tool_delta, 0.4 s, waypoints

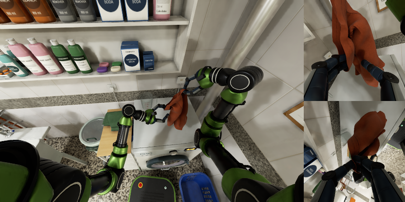R 175 354 396, -48 83 28, 29 45 -84, 0, tips 0 -5 146, 12 5 147, -12 4 147. L 89 529 383, 88 15 45, 32 50 -80, 30, tips 0 24 145, 12 -23 146, -12 -23 146. Base. Head 5 48. Camera 1674, 0 75 67, 100 0 0

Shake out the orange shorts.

R500500500t500533477i500471484m500473484 L500494504500500500488t500493500i500505500m500506500 B500500500
